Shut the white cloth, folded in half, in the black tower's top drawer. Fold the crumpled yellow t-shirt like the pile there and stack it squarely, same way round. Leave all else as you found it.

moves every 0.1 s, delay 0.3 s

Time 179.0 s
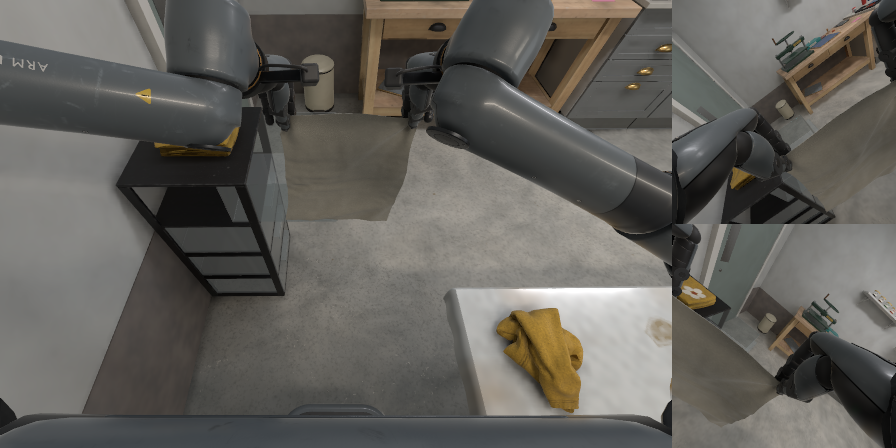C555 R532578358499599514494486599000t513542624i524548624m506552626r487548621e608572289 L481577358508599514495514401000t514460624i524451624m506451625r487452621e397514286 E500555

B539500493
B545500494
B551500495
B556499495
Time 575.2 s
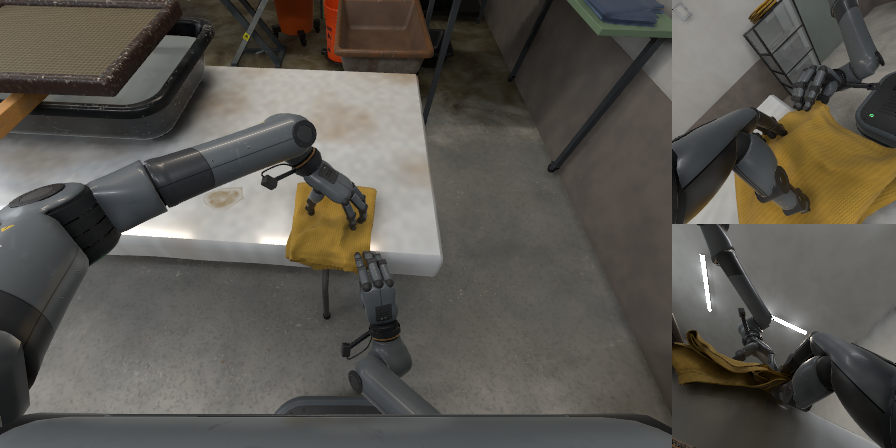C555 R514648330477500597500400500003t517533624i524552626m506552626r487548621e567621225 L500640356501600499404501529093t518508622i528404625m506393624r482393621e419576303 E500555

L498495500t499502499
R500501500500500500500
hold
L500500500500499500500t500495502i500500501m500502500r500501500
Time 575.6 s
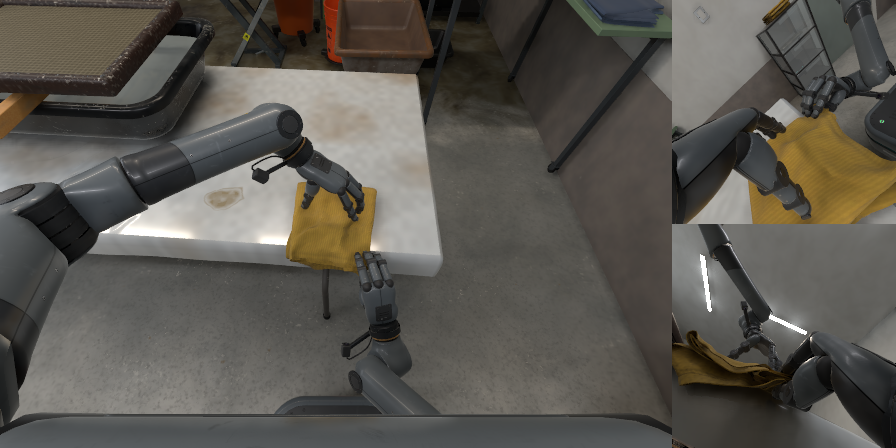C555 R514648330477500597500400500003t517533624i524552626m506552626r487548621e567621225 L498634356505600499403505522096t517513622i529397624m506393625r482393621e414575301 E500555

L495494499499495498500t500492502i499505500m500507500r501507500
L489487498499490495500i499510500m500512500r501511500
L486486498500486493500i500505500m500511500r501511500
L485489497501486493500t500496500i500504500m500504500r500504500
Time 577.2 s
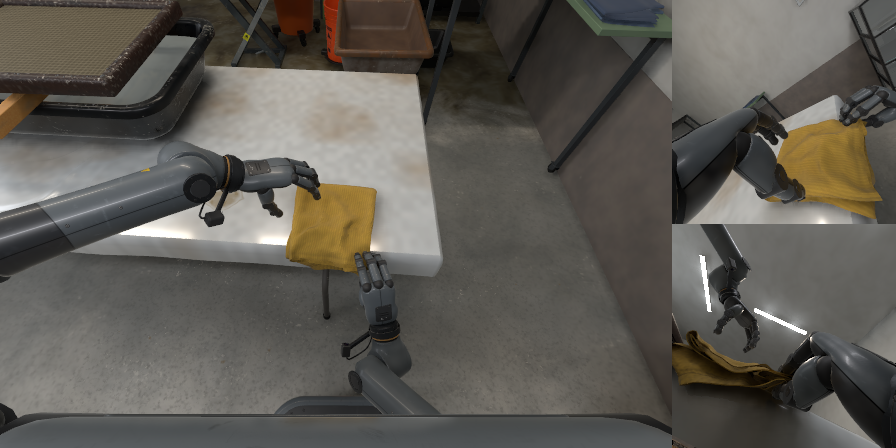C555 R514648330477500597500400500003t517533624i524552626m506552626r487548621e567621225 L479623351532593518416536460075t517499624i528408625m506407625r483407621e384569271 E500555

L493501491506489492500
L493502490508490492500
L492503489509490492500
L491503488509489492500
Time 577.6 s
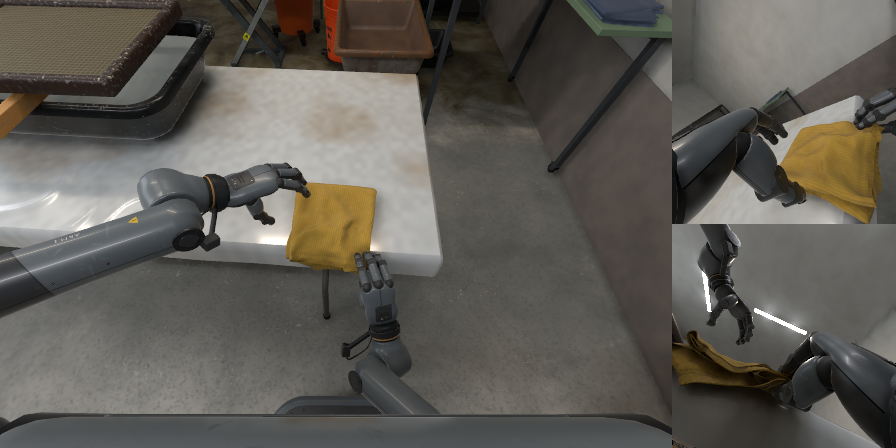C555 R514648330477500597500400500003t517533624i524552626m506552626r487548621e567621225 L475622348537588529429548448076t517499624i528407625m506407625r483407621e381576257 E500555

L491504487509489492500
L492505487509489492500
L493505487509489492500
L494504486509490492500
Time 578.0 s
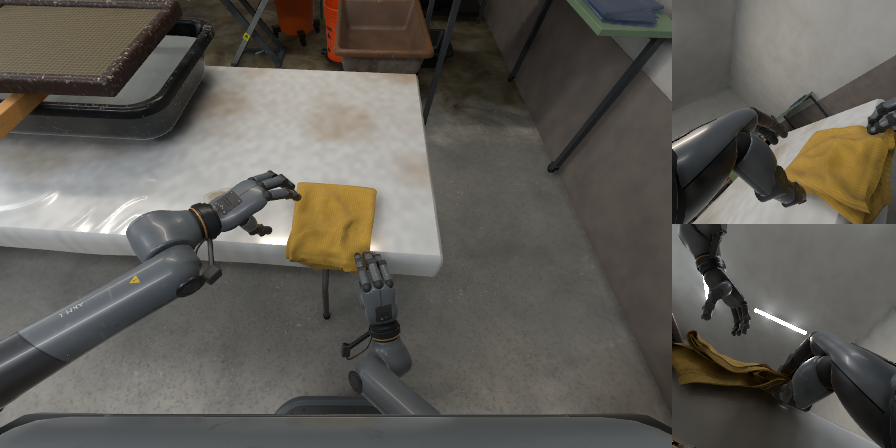C555 R514648330477500597500400500003t517533624i524552626m506552626r487548621e567621225 L471623343542578547444563445076t517499624i528407625m506407625r483407621e388593236 E500555

L496504486508490492500
L497505487508489492500
L499507487510490492500
L500509487511491493500
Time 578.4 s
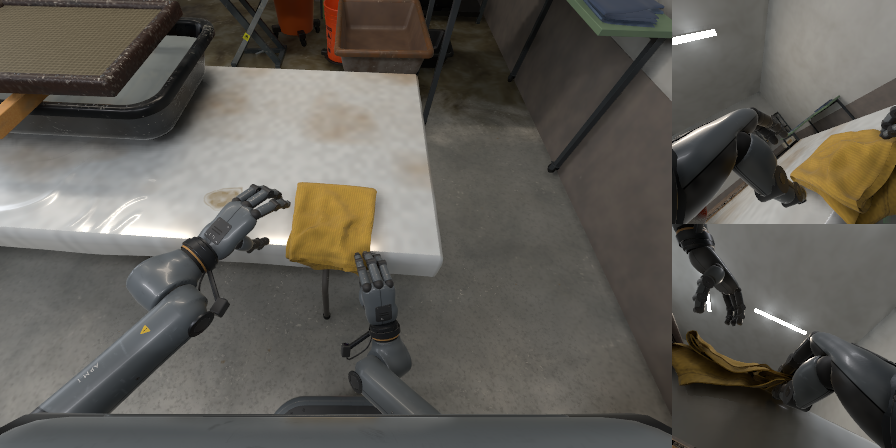C555 R514648330477500597500400500003t517533624i524552626m506552626r487548621e567621225 L469624337542566563461575447076t517499624i528407625m506407625r483407621e401603216 E500555

L501513487511492493500
L502519486512493493500
L504524485513494494500
L504527486512494494500
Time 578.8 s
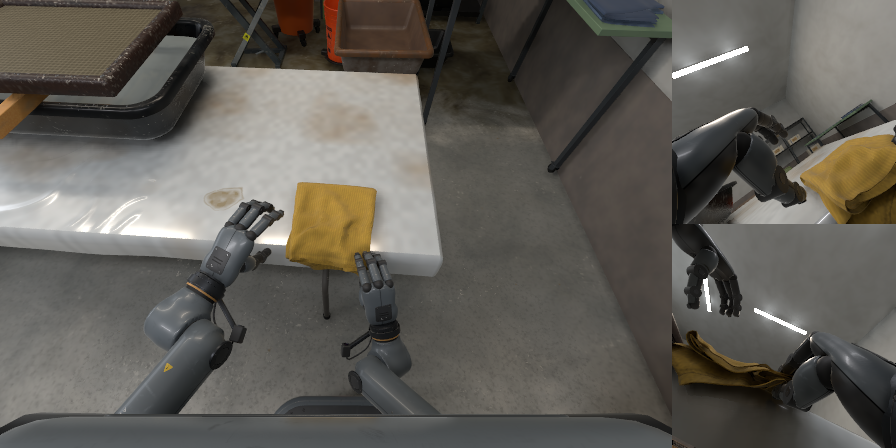C555 R514648330477500597500400500003t517533624i524552626m506552626r487548621e567621225 L468627333539552576475585454076t517499624i528407625m506407625r483407621e412607206 E500555

L504528487512494494500
L505528488513494494500
L506525491513494494500
L506521495512494494500
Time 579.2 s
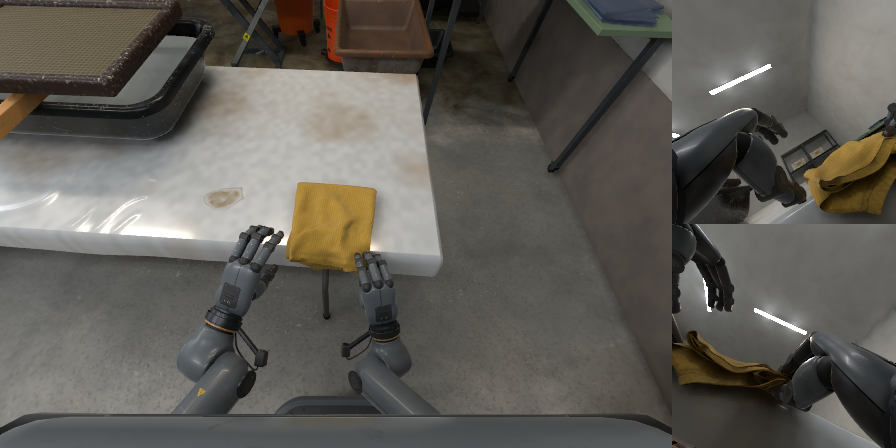C555 R514648330477500597500400500003t517533624i524552626m506552626r487548621e567621225 L469638326535530589489595472076t517499624i528407625m506407625r483407621e421610203 E500555

L505516501510495496500
L505512506508498498500
L504509512507500499500
L504507517506500499500
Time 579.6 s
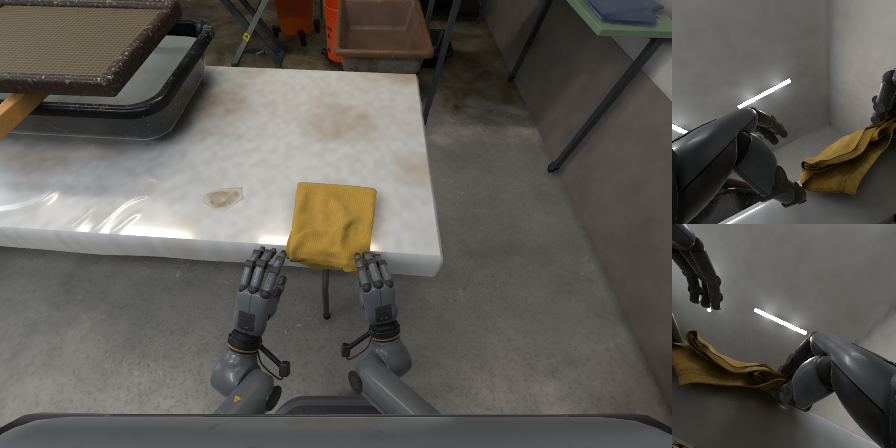C555 R514648330477500597500400500003t517533624i524552626m506552626r487548621e567621225 L471647323528511595499599489076t517499624i528407625m506407625r483407621e429616211 E500555

L504505517504500500500
L505502514502500500500
L504499510501500500500
L503498507
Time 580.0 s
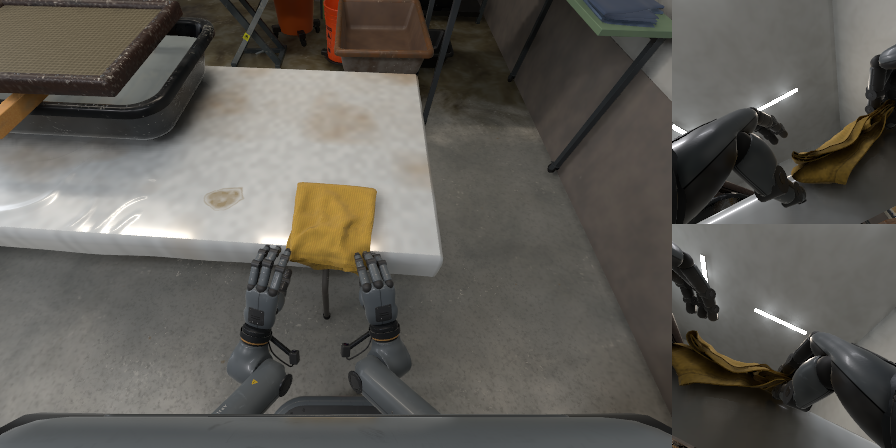C555 R514648330477500597500400500003t517533624i524552626m506552626r487548621e567621225 L473650330528501596500600499076t517499624i528407625m506407625r483407621e432620221 E500555

L502497506
L501497504
hold
hold
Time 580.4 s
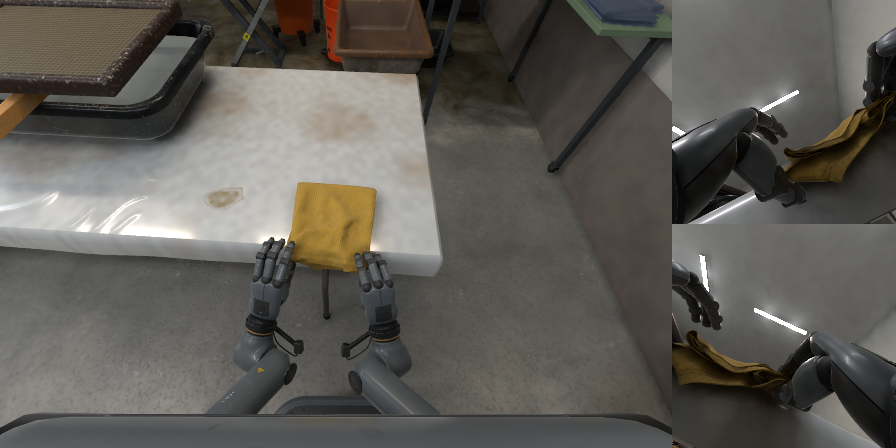C555 R514648330477500597500400500003t517533624i524552626m506552626r487548621e567621225 L475649333528500596500600500076t517499624i528407625m506407625r483407621e433621225 E500555

L500500500
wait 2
L501502500
L502504500
L503505500
L504506501
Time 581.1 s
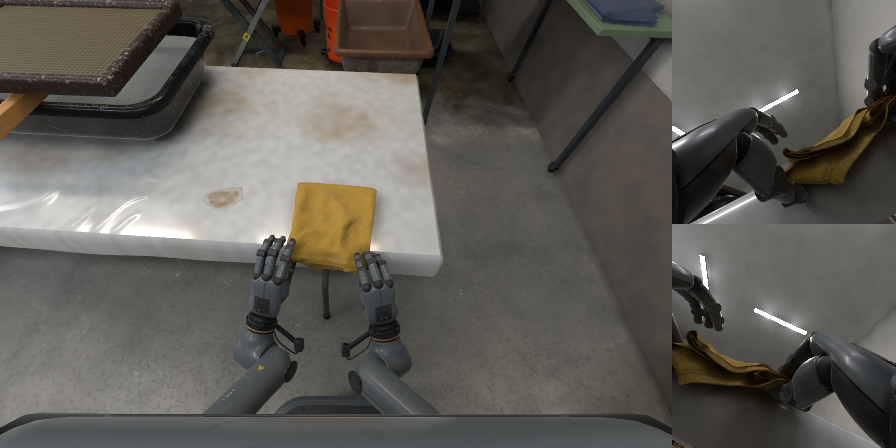C555 R514648330477500597500400500003t517533624i524552626m506552626r487548621e567621225 L475649334528500596500600500076t517499624i528407625m506407625r483407621e433621225 E500555

L505507501
L506506501
L507505500
L508504500
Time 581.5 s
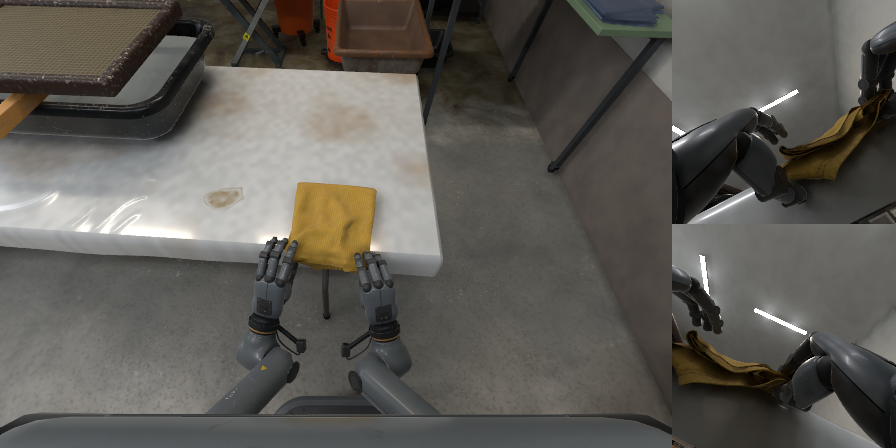C555 R514648330477500597500400500003t517533624i524552626m506552626r487548621e567621225 L476651334528500596500600500076t517499624i528407625m506407625r483407621e435621227 E500555

L509502501e501501505
L511501501e499501506
L510500501e499501506
L507500501e498500505
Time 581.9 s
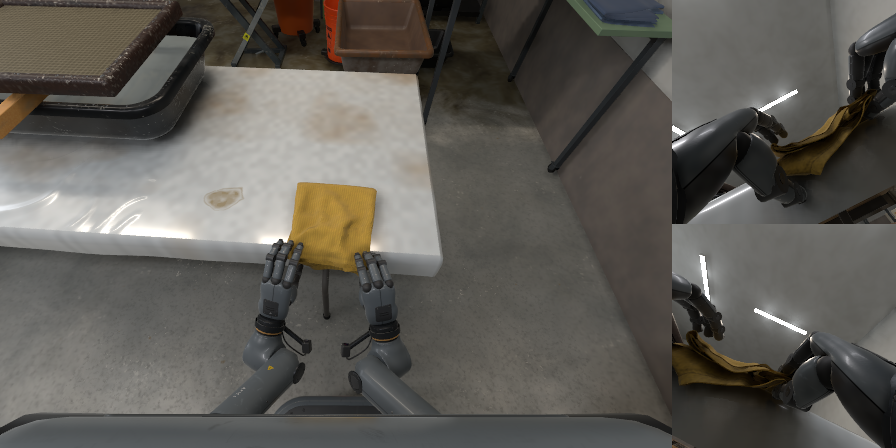C555 R514648330477500597500400500003t517533624i524552626m506552626r487548621e567621225 L479653334528500596500600500076t517500624i528407625m506407625r483407621e437622229 E500555

L503498501e498500502
L501495501
L500491501
L499489500t501497501
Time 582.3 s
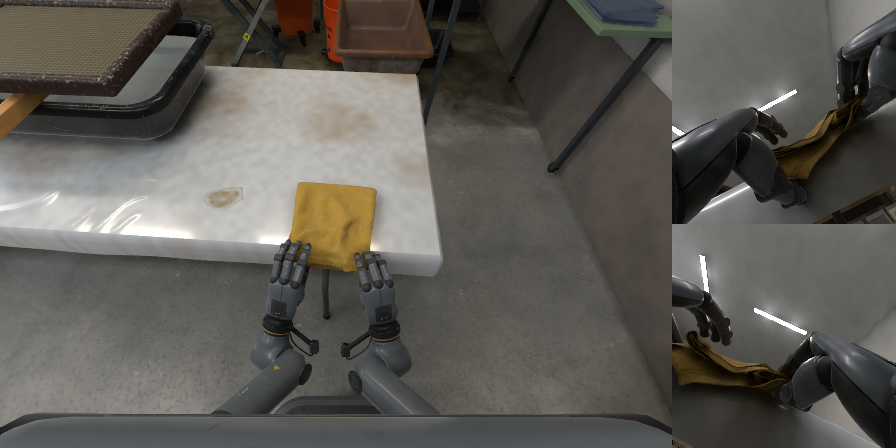C555 R514648330477500597500400500003t517533624i524552626m506552626r487548621e567621225 L483653334528501596500600499077t516500623i528407625m506407625r483407621e436622230 E500555

L499488500
L499489500t500497501e501499492
L498490499e501499491
L498491498t500497500e498499493
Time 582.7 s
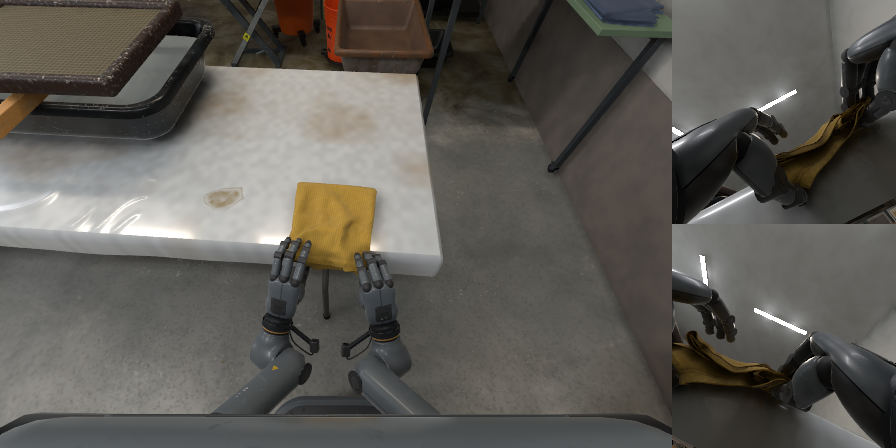C555 R514648330477500597500400500003t517533624i524552626m506552626r487548621e567621225 L483649334528501596500600499077t517501624i528407625m506407625r483407621e434621227 E500555

L497492497t500499500e496498493
L496492497t500501500e496498493
L497492497e497498493
L497492498
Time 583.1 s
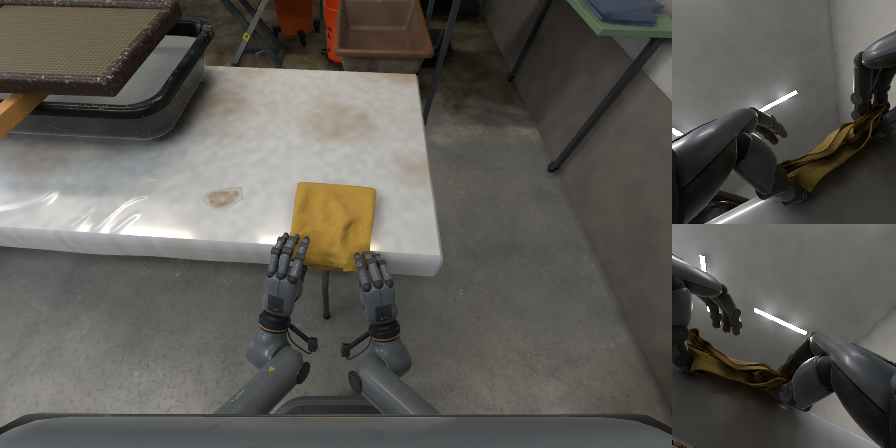C555 R514648330477500597500400500003t517533624i524552626m506552626r487548621e567621225 L482645333528500596500600500074t517498624i528407625m506407625r483407621e434620223 E500555

L497492498
L498493499
L499495499
L499496499
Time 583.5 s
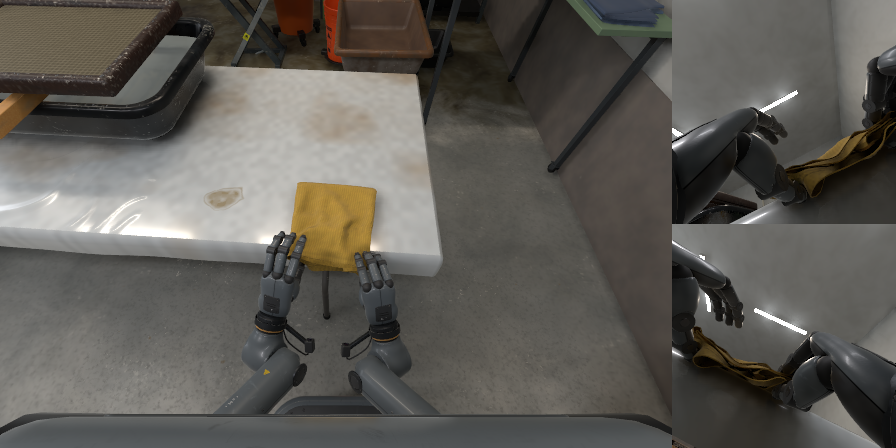C555 R514648330477500597500400500003t517533624i524552626m506552626r487548621e567621225 L481642332528500596500600500076t517499624i528407625m506407625r483407621e433620221 E500555

hold
hold
hold
hold
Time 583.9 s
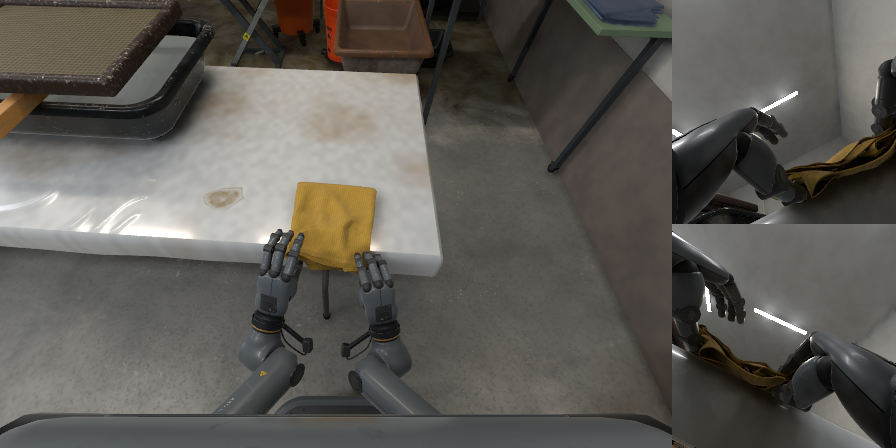C555 R514648330477500597500400500003t517533624i524552626m506552626r487548621e567621225 L480639331528500596500600500076t517499624i528407625m506407625r483407621e432619219 E500555

hold
L500500500
L500500499
L500500498
L500500498
L500501497
L500501497
L499500497
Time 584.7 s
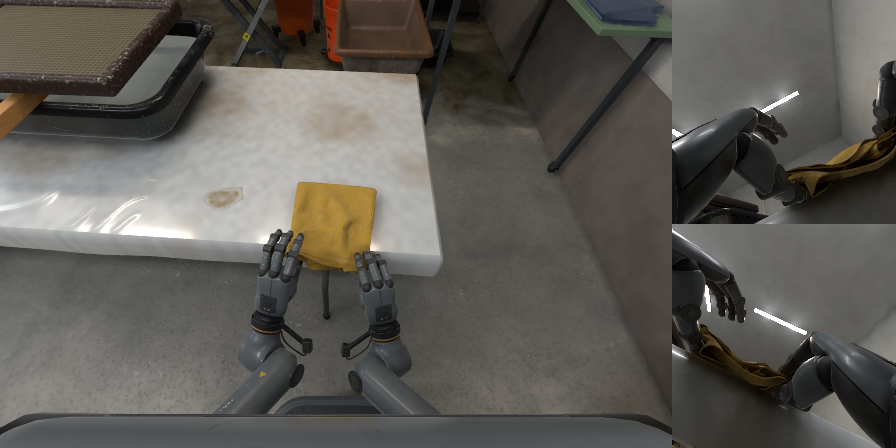C555 R514648330477500597500400500003t517533624i524552626m506552626r487548621e567621225 L480639331528500596500600500076t517499624i528407625m506407625r483407621e432619219 E500555

L499500497
L500500497
L500500498
L500500499
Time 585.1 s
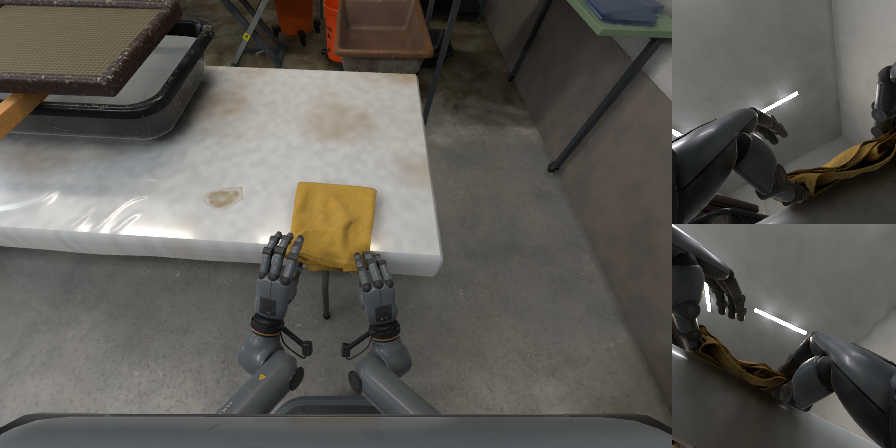C555 R514648330477500597500400500003t517533624i524552626m506552626r487548621e567621225 L480639329528500596500600500076t517499624i528407625m506407625r483407621e432619217 E500555

L500500499
hold
hold
hold
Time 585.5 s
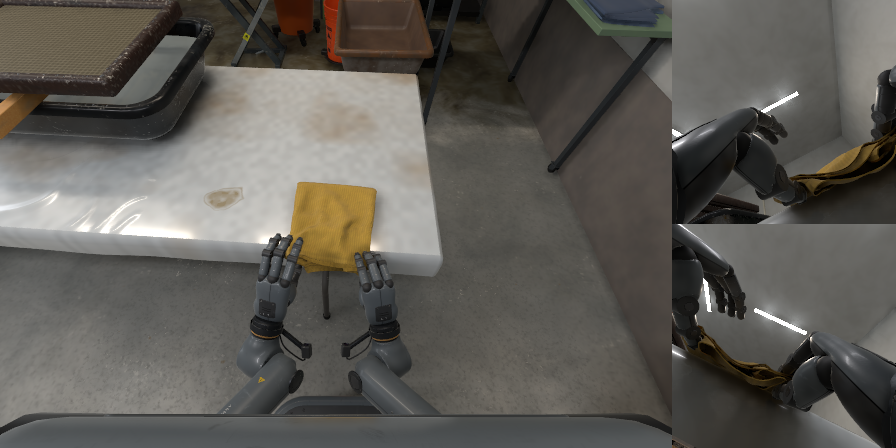C555 R514648330477500597500400500003t517533624i524552626m506552626r487548621e567621225 L480639328528500596500600500076t517499624i528407625m506407625r483407621e432619217 E500555

hold
hold
L499500500
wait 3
L500501501501501500500
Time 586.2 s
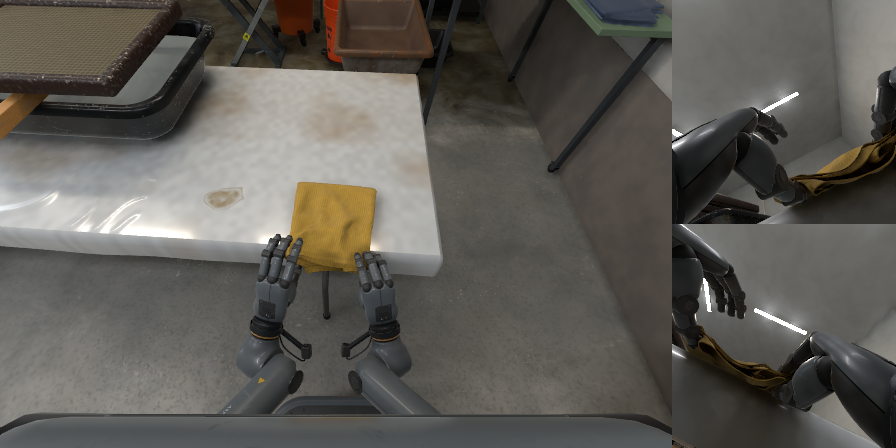C555 R514648330477500597500400500003t517533624i524552626m506552626r487548621e567621225 L480639328528500596500600500076t517499624i528407625m506407625r483407621e431618217 E500555

R500500500 L500501502
R501500499 L501501503501500500500
L501502503502500500500
R501500498 L501502503502500500500
R501500498500500499500 L501501504502500500500
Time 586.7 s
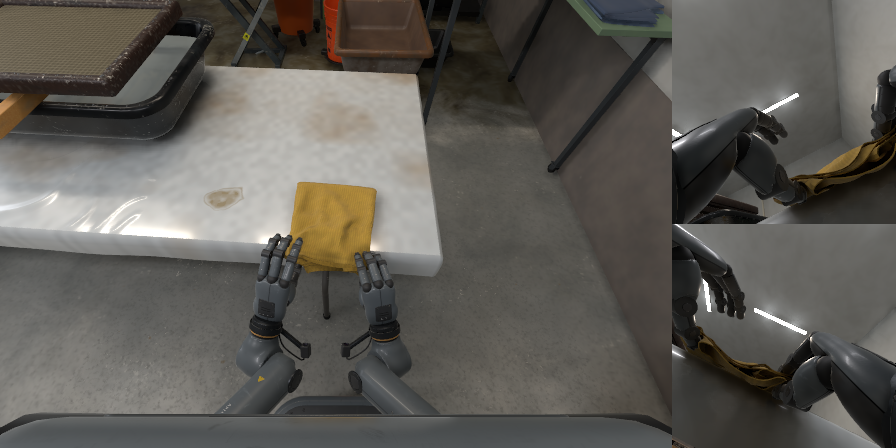C555 R514648330477500597500400500003t517533624i524552626m506552626r487548621e567621225 L480640329529499596500600501076t517499624i528407625m506407625r483407621e431619218 E500555

R501500498 L501501504502500500500
R501500498 L501501503502500500500
R502500497 L501501503502500500500
L502500504502500500500
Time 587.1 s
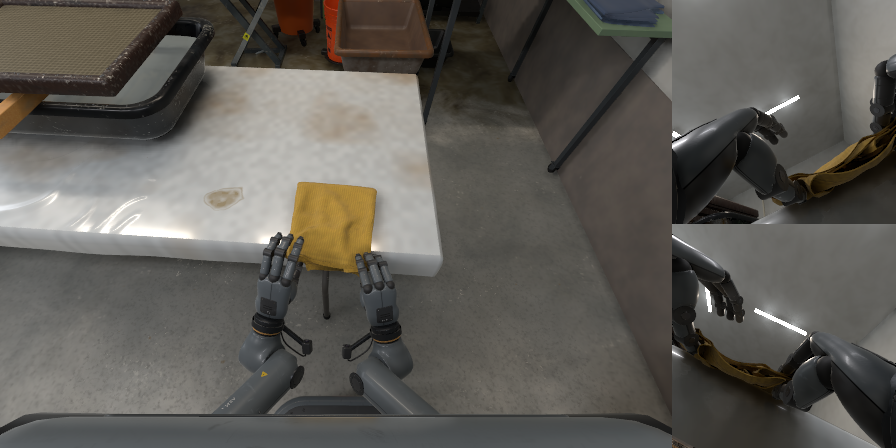C555 R515648329477500597500400500003t517533624i524552626m506552626r487548621e568621224 L480640330529495596500600505076t517499624i528407625m506407625r483407621e432620221 E500555

R501499498 L502500504502500500500t500500499
R501499498 L501500503
L501500502501500500500
L501501501
